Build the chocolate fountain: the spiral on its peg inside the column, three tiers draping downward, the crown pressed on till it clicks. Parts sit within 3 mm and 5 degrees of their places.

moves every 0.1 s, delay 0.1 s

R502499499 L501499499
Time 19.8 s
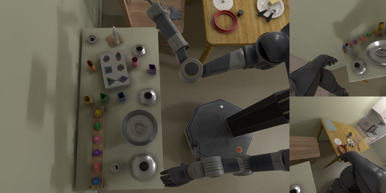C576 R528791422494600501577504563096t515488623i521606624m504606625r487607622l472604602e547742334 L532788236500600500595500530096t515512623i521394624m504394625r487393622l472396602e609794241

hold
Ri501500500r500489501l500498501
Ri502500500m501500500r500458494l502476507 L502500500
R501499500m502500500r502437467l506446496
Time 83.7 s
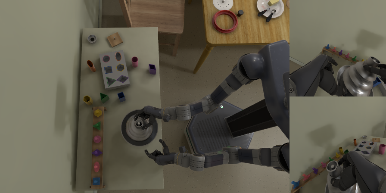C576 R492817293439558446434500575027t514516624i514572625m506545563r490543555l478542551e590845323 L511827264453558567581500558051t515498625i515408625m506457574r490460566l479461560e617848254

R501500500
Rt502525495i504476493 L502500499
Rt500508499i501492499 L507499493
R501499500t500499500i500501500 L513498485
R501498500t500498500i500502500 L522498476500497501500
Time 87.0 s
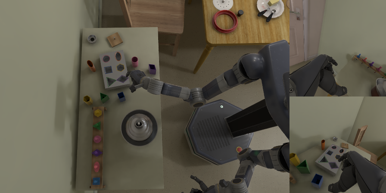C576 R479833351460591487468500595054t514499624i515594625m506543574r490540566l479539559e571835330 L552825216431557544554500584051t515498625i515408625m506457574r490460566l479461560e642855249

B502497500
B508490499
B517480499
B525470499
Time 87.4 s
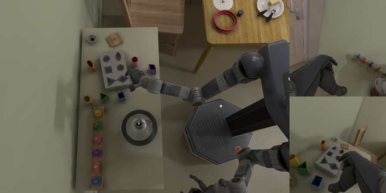C576 R477832353460591487468499595054t514499624i515594625m506543574r490540566l479539559e569835331 L550825218431557544554500584051t515498625i515408625m506457574r490460566l479461560e640855250

B532462498
B536457497
B538454497
B538454498
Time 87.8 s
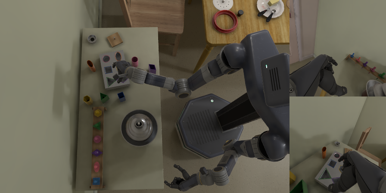C576 R457834367460591487469500595054t514499624i515594625m506543574r490540566l479539559e552835343 L529825232431557545555500584051t515498625i515408625m506457574r490460566l479461560e622855262

B536457498
B531463498
B525471498
B517480499
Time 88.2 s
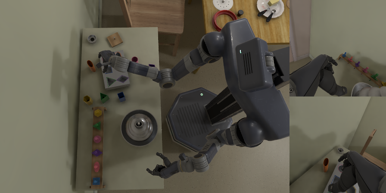C576 R437834381460591487469500595054t514499624i515594625m506543574r490540566l479539559e531835357 L508825246432558545555500583051t515498625i515408625m506457574r490460566l479461560e601855275

R504497498 B508489500
hold
hold
hold
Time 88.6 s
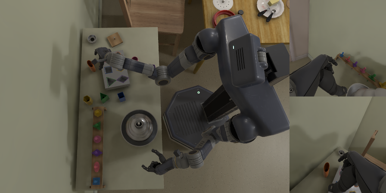C576 R433833384460591487469500595054t514499624i515594625m506543574r490540566l479539559e525835362 L505825248431557545555500583051t515498625i515408625m506457574r490460566l479461560e595855280

hold
hold
hold
hold
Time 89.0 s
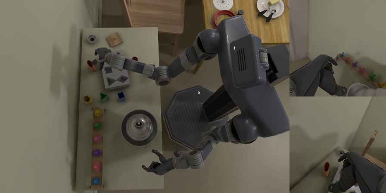C576 R433834384460591487470500595054t514499624i515594625m506543574r490540566l479539559e525835362 L504825248432557545555500583051t515498625i515408625m506457574r490460566l479461560e595855280

hold
hold
R500500502t500499500i500501500
R499503509t500496500i500504500
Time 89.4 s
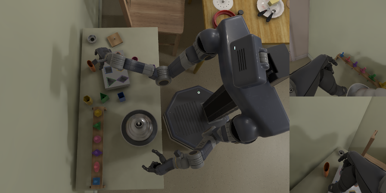C576 R433833384460591487470500595054t514499624i515594625m506543574r490540566l479539559e525835362 L504825248431557545555500583051t515498625i515408625m506457574r490460566l479461560e595855280

R497506519
R493510531
R491514540
R490516546
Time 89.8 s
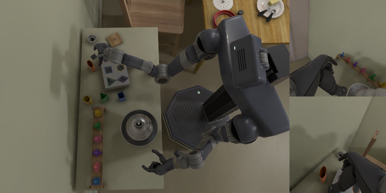C576 R431837395460591487470500595060t514495624i514598625m506543574r490540566l479539559e524835365 L504825248431557545555500583051t515498625i515408625m506457574r490460566l479461560e595855280

R489516549
R489516550
R489517549
R489518548
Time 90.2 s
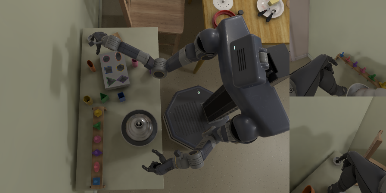C576 R425845416460591487469500595060t514495624i515598625m506543574r490540566l479539559e521834373 L504825248431557545555500583051t515498625i515408625m506457574r490460566l479461560e595855280

R489519547
R490523540
R491526531
R493523517
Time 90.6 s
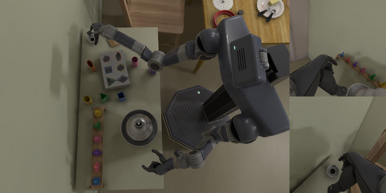C576 R420855435460591487469500595060t514495624i515598625m506543574r490540566l479539559e518830382 L504825249431557545555500583051t515498625i515408625m506457574r490460566l479461560e595855280

R496517506
R499508501
hold
R501499499
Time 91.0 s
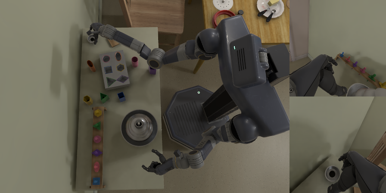C576 R418862439460591487469500595060t514495624i515598625m506543574r490540566l479539559e517829386 L504825248431557545555500583051t515498625i515408625m506457574r490460566l479461560e595855280

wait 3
R500505498499501500500t501505500i501495500
R498512498
R497516498t500505500i500496500
R497517498t500505500i500496500
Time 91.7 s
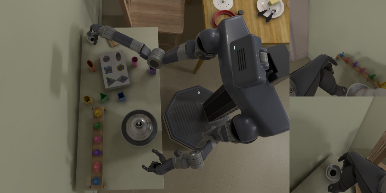C576 R417865438460591487470501595054t515499624i515593626m506543574r490540566l479539559e517829386 L504825248431557545555500583051t515498625i515408625m506457574r490460566l479461560e595855280

R498515498t500505500i500495500
R499511499t500505500
R500505499t500505500i500496500
Rt500505500i500495500
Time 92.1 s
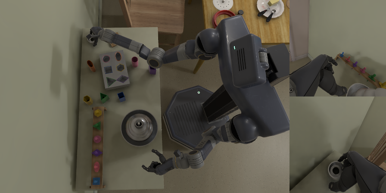C576 R416872438460591487470501595046t515505624i515588626m506543574r490540566l479539559e517829387 L504825248432557545555500583051t515498625i515408625m506457574r490460566l479461560e595855280

Rt500504500
Rt500504500i500495500
Rt500504500i500495500
Rt500504500i500495500
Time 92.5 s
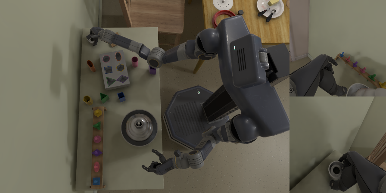C576 R416872438460591487470501595038t515510624i515583626m506543574r490540566l479539559e517829387 L504825248431557545555500583051t515498625i515408625m506457574r490460566l479461560e595855280

Rt500503500i500495500
Rt500503500i500495500
Rt500504500i500495500
Rt500504500i500498500
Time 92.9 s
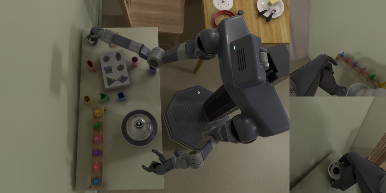C576 R416872438460591487470501595030t515515624i515577626m506543574r490540566l479539559e517829387 L504825248432557545555500583051t515498625i515408625m506457574r490460566l479461560e595855280

Rt500505499i500494499
Rt501517497i502482496m500500498r500500498l500500498
Rt502528493i503471491m500500497r500500497
Rt503531492i504470490m500500497r500500497l501500497
Rt503532491i505469490m500500497r500500497
Ri505469490m500500497r500500497l501500498
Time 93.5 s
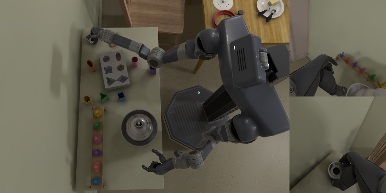C576 R416872438460591487470501595026t515517624i515574625m506543571r490540563l479539557e517829387 L504825248432557545555500583051t515498625i515408625m506457574r490460566l479461560e595855280

Rm500500497r500500497l500500498
Rt503531492m500500497r500500497l500500498
hold
Rt504531491m500500497r500501497l500501498
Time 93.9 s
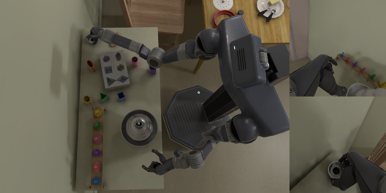C576 R416872438460591487470501595026t514517624i516574625m506543567r491540559l479540554e517829387 L504825248431557545555500583051t515498625i515408625m506457574r490460566l479461560e595855280

R501497500
R502490499
R502480498500499501500m500501498r499501499l500501499
R504471494e501502497
R506464489501499500500
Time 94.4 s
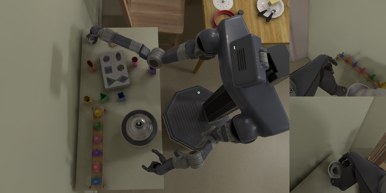C576 R416868437460591487470500595026t515518624i516574625m506544564r490541557l479541552e517829386 L504825249432557545555500583051t515498625i515408625m506457574r490460566l479461560e595855280

R510461482501497500500m500501499r500502499
R514459474500494500500
R518463467499492500500
R521467462500490500500
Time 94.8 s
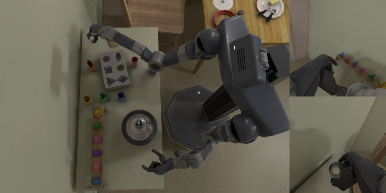C576 R420851430460590486465500594027t515518624i516574625m506545562r490543556l478541551e518831381 L504825248431557545555500583051t515498625i515408625m506457574r490460566l479461560e595855280

R522471460500490500500
R522473459500490499500
R522473459500490499500
R522473459499490500500
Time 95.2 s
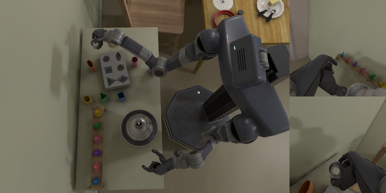C576 R429838412463591480452499588027t515518624i516574625m506545562r490543556l478541551e523835374 L504825248431557545555500583051t515498625i515408625m506457574r490460566l479461560e595855280

R522474458499490500500
R522474458500490499500
R522473459500490499500e500496481
R522473459500490500500e500494477
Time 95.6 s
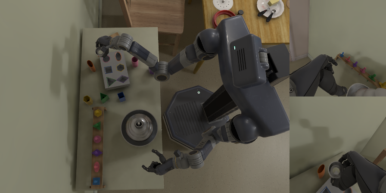C576 R439827393466591475440500580027t515518624i516574625m506545562r490543556l478541551e525836368 L504825248431557545555500583051t515498625i515408625m506457574r490460566l479461560e595855280

R523475457500491500500e501492473
R523477457499491500500e502490468
R523479457499490499500e504489467
R523482456500490499500e507488466
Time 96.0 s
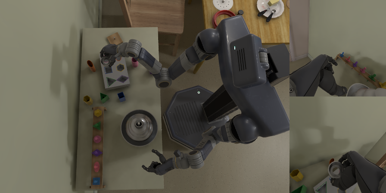C576 R449816374469590470429499570027t515518624i516574625m506545562r490543556l478541551e526833356 L504825248432557545555500583051t515498625i515408625m506457574r490460566l479461560e595855280

R524483455500490500500e511489465
R524485455500490500500e513490468
R524486455500491500500e516490469
R524487455500491500500t505531491e518490471
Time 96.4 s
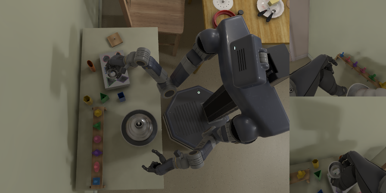C576 R459808354475590465419500558027t515518624i516574625m506545562r490543556l478541551e531829341 L504825248431557545555500583051t515498625i515408625m506457574r490460566l479461560e595855280

R525488454500490499500e520489472
R525488455500490499500e521489473
R524488455500491500500e524488474
R524489454500491500500t501531491e526488476
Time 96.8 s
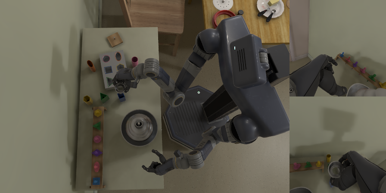C576 R470803333480591462411500546027t518518624i516574625m506545562r490543556l478541551e540824329 L504825248431557545555500583051t515498625i515408625m506457574r490460566l479461560e595855280

R524490454499490500500
R524492455499490500500e524492484
R524496457500491500500e528493484
R523499459500491500500e525497490
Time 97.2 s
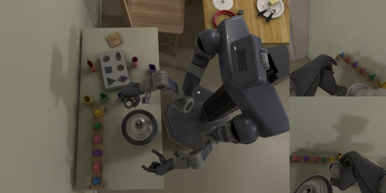C576 R481799312486590460405500533027t517518624i516574625m506545562r490543556l478541551e551820320 L504825248431557545555500583051t515498625i515408625m506457574r490460566l479461560e595855280

R519502464499493500500
R516505472499495500500
R512506479500497500500
R508505486
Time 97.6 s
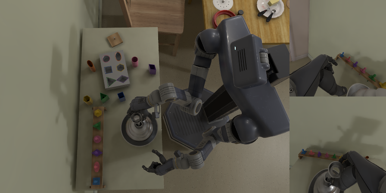C576 R490800296490590458403500522027t517518624i516574625m506545562r490543556l478541551e561820317 L505825248431557545555500583051t515498625i515408625m506457574r490460566l479461560e595855280

R505502493
hold
hold
hold
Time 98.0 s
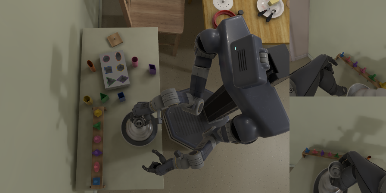C576 R492801292491591459402500522027t517518624i516574625m506545562r490543556l478541551e563821317 L504825248431557545555500583051t515498625i515408625m506457574r490460566l479461560e595855280

hold
R501500502
R500500503
hold
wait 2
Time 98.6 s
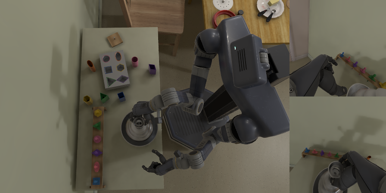C576 R492802292491590458402500522027t517518624i516574625m506545562r490543556l478541551e563821317 L504825248431557545555500583051t515498625i515408625m506457574r490460566l479461560e595855280

R501504502
R501510502
R501511502t501531491
R500510502
R500509501
